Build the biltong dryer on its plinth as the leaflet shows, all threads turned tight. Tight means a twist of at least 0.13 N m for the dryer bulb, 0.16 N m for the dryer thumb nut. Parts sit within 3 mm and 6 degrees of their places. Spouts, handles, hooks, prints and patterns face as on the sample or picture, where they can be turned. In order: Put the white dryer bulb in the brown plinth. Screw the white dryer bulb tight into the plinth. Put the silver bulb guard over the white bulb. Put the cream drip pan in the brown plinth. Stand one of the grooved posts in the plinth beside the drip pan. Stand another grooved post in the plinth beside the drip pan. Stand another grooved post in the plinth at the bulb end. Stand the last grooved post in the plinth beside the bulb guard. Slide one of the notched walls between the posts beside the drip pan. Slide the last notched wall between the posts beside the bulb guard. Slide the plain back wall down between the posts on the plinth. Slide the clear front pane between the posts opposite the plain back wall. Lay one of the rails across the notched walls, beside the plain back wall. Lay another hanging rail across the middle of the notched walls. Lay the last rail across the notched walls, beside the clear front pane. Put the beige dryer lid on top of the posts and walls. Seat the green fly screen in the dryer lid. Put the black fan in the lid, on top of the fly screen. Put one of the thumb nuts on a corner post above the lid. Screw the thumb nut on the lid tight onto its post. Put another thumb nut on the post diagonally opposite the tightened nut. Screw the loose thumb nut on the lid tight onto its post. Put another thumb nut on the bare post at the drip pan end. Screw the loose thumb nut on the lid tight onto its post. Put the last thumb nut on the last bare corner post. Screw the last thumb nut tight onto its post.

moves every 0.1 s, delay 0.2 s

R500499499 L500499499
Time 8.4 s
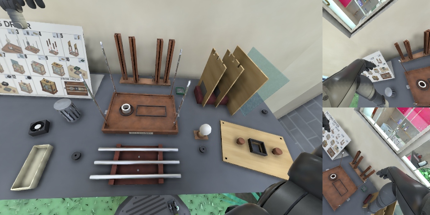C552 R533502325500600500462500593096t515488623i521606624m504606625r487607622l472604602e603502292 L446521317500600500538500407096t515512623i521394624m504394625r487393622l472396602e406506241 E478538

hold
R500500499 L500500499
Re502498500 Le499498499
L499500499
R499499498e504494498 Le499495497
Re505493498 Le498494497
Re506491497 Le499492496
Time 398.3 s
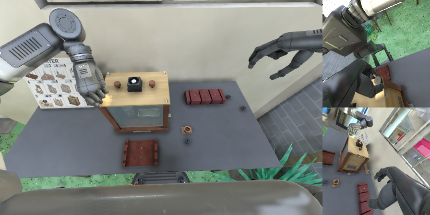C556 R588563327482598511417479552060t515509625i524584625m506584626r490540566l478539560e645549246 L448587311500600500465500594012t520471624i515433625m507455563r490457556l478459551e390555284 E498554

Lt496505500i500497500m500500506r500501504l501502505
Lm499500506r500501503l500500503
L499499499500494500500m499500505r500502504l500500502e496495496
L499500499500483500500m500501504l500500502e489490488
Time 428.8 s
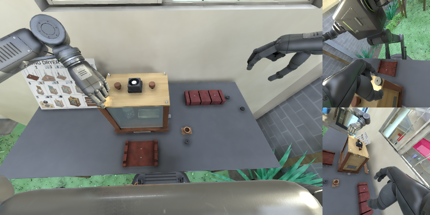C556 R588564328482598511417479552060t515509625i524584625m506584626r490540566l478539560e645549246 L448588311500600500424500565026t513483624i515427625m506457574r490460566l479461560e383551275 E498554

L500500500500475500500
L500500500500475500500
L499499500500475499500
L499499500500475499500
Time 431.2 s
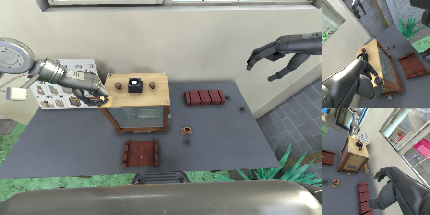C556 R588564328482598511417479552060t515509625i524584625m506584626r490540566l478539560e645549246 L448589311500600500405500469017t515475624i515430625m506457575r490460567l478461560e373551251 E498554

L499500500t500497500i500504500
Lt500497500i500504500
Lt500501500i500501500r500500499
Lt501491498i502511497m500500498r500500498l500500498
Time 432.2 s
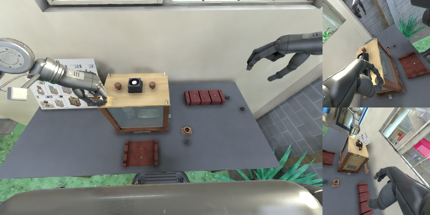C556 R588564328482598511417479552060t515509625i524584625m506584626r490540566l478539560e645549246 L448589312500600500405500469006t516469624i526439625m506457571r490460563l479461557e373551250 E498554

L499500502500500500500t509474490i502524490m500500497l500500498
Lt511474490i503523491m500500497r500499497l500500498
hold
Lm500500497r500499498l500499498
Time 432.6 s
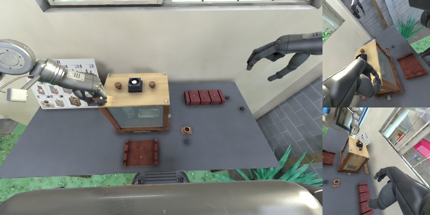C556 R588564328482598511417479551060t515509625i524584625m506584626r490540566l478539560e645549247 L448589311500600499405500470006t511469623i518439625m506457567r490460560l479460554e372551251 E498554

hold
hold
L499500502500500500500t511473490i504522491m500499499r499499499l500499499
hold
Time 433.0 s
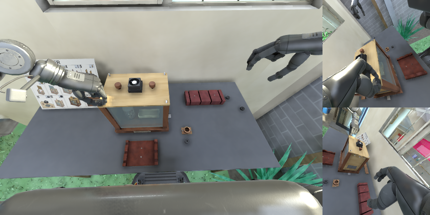C556 R588564328482598511417479552060t515509625i524584625m506584626r490540566l478539560e645549247 L448589310500600499405500470006t512469624i516439625m506457564r490459557l478459552e372551251 E498554

hold
Lm500499500r500499499
hold
L500500501500500500500
Lt511474489r500499500
hold
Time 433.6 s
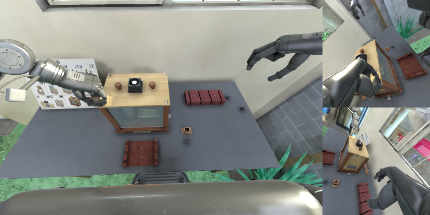C556 R588564328482598511417479552060t515509625i524584625m506584626r490540566l478539560e645549246 L448589310500600499404499471007t513469624i517439625m506455563r490457556l478458551e373551251 E498554

hold
Lt508480493i502517494
Lt502493498i500506498
Lt500501500i500499500
Lt500501500
Lt501501500i500498500
Lt501501500i500498500
Lt501506500i500494500m500501502r500501501l500501501
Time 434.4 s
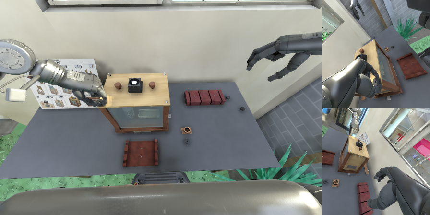C556 R588564328482598511417479552060t515509625i524584625m506584626r490540566l478539560e645549246 L448589310500600499404500471010t514471624i517437625m506455563r490457556l478458551e372551251 E498554

Lt501509500i499490500m500501505r500500503
Lt500507500i498492500m500500506r500501504l501502505
Lt500503500i498497500m500500506r500503505l501501504
L499499500t500498500m500500507r500502508l501501507
L498498502501499500500t501493500i500504500m500501505r500501505
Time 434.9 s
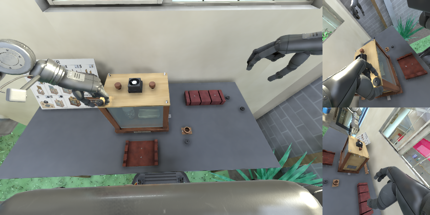C556 R588564328482598511417479552060t515509625i524584625m506584626r490540566l478539560e645549246 L448589310500600499404499471022t515479624i516428625m506456567r490457559l478460553e373551251 E498554

L498498505501498500500t500498500i500501500r500500504
Lt500495499i500504499r500500501
L500499502500499500500t500502500i499500500
hold
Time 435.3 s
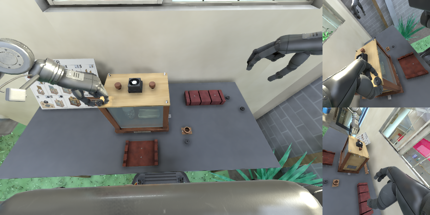C556 R588564328482598511417479552060t515509625i524584625m506584626r490540566l478539560e645549246 L448589311500600500405500469017t515475624i515430625m506457574r490460566l479461559e372551251 E498554

Li500499501
L499500500
hold
hold
hold
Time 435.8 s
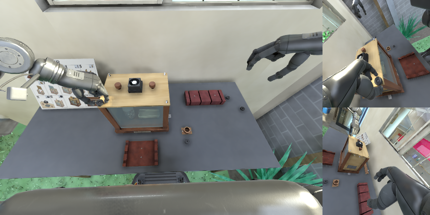C556 R588564328482598511417479552060t515509625i524584625m506584626r490540566l478539560e645549246 L448588312500600500405500469019t515477624i515429626m506457574r490460566l479461560e373551251 E498554

L500500500
Lt500498500i500503500
Lt500496500i500505500
Li500505500
Lt500496500i500506500
Li500506500
Lt500497501i500501500
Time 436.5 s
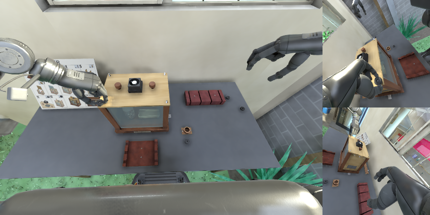C556 R588564328482598511417479552060t515509625i524584625m506584626r490540566l478539560e645549246 L448589312500600500405500469013t515473624i515434626m506457574r490460566l479461560e373551251 E498554

Lt500501500i500503499
Lt501490497i502513496m500500499r500500499l500500499
Lt502480493i504523492m500500497r500500497l500500497
Lt502473490i505529488
Lm500500497r500500497
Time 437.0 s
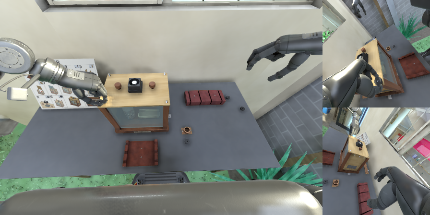C556 R588564328482598511417479552060t515509625i524584625m506584626r490540566l478539560e645549246 L448589312500600500405500469009t516471624i515436626m506457574r490460566l479461559e372551251 E498554

Li504529488m500500497r500500497l501499498
Lt502474490m500500497l501499498
L499500500i505528488m500500497r500500497l501499498
Lm500500497r500500497l500500498
L499500500500501500500
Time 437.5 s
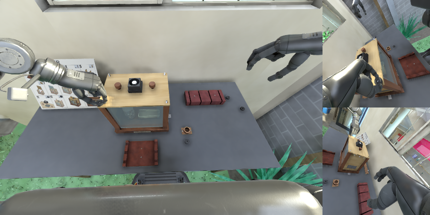C556 R588564328482598511417479552060t515509625i524584625m506584626r490540566l478539560e645549246 L448589312500600500405500469008t516470624i516437626m506457569r490460561l479460555e372551251 E498554

L499500500500508500500m500500497r500499497l500500498
L499500500500516500500
L499500500500520500500
L499500500500521500500m500499498r499499499l500499499
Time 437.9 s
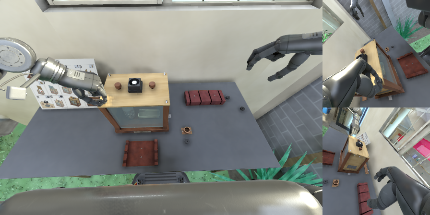C556 R588564328482598511417479552060t515509625i524584625m506584626r490540566l478539560e645549246 L448589312500600500403500476008t516470624i515437626m507456565r490459558l479460553e373551252 E498554

L499500499500521500500
L499500498500520500500t496475490r500499499l500499499
L499500498500515500500
L499500498500510500500t493475490i506529487r500498499
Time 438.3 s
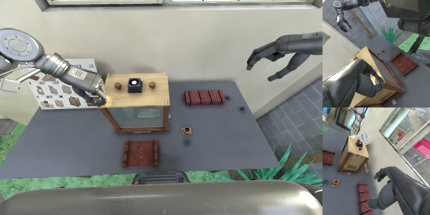C556 R588564328482598511417479552060t515509625i524584625m506584626r490540566l478539560e645549246 L448589312500600501400500507008t522470624i515437626m507456563r490458557l478459552e375552258 E498554

L499499500500507500500
L499499501500507500500
L499500502500507500500
L499499502500508500500t493476491
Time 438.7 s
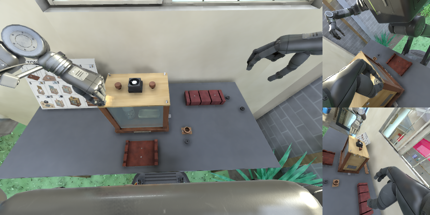C556 R588564328482598511417479552060t515509625i524584625m506584626r490540566l478539560e645549246 L448589311500600500402500522007t520469623i515438625m507455563r490457556l478458551e376553262 E498554

L500499502500512500500e506497512
L500500502500516500500
L500499502500515500500
L500499502500510500500t490477490
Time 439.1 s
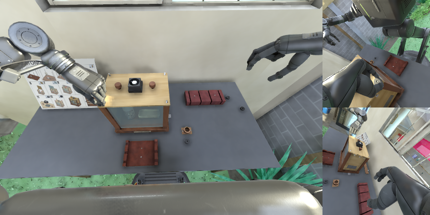C556 R588564328482598511417479552060t515509625i524584625m506584626r490540566l478539560e645549246 L448589311501600500407501537006t521468623i515438625m507455563r490457556l478458551e378552265 E498554

L500500502501508500500
L500499502501507500500
L500499502500507501500t487478491i505529487
L500499503500507500500
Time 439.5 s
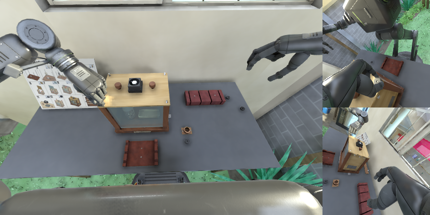C556 R588564328482598511417479552060t515509625i524584625m506584626r490540566l478539560e645549246 L448589311501600500414501550006t523467623i515438625m507455563r490457556l478458551e380553269 E498554

L501499504501507500500
L502499505501507500500i503524489
L503499506500507500500
L503499506501507500500
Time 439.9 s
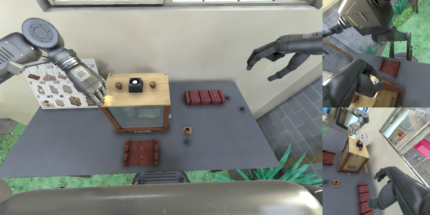C556 R588564328483598511417479551060t515509625i524584625m506584626r490540566l478539560e645549247 L448589311500600500419500559002t520466623i518442624m507455563r490457556l478458551e381553272 E498554

L503499507501506500500t499479491
L503499507501507500500
L503499506501512500500
L503499506501517500500
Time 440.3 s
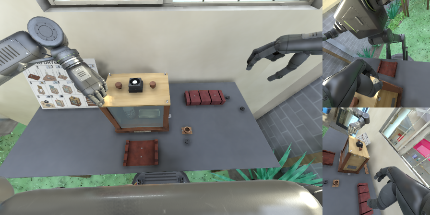C556 R588564328483598511417479551060t515509625i524584625m506584626r490540566l478539560e645549247 L447589311500600499426501567001t521465622i516442625m507456563r490457556l478458551e383553274 E498554

L503499506501520499500e511497515
L502499505501520499500
L502498505501520500500
L502499505501519501500t493488495e511495513
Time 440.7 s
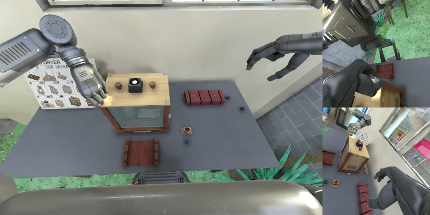C556 R588564328483598511417479551060t515509625i524584625m506584626r490540566l478539560e645549247 L448589311501600499446501584000t526461621i516442625m507456563r490457556l478458551e386553279 E498554

L502499505501512500500e507493508
hold
hold
hold
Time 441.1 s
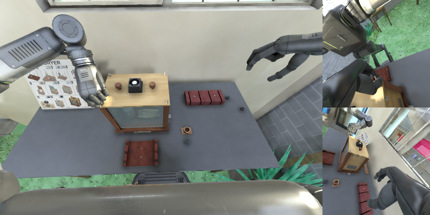C556 R588564328482598511417479552060t515509625i524584625m506584626r490540566l478539560e645549247 L448589311501600499465501594000t529456619i516442624m507456563r490457556l478458551e389552284 E498554

L500500502500500500500
hold
Lt491489496i505525488m500499500
hold
Lt492492498i505524489
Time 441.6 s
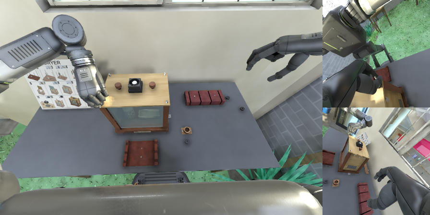C556 R588564328482598511417479552060t515509625i524584625m506584626r490540566l478539560e645549247 L447589310501600499466501594000t528451617i516444624m507456563r490457556l478458551e389552283 E498554

Lt491498500i503519492m500500501r500501501l500500501
Lt492513504i501503498m500500502r500503503l501502503
Lt489526506i498486501m500503509r500504507l501503505
Lt487528506i494481502r500501506l500501504
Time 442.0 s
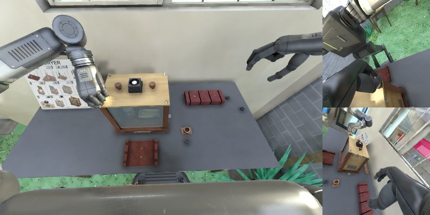C556 R588564328482598511417479552060t515509625i524584625m506584626r490540566l478539560e645549247 L447589310500600499466501594000t527449618i519446624m507455563r490457556l478458551e389552283 E498554

Lt488531507i497482501m500501508r500500504l500501503
Lt486528505i497492500r500500502
Lt484531505i498498500r500500502l500500502
Lt482533504r500500502l501500502
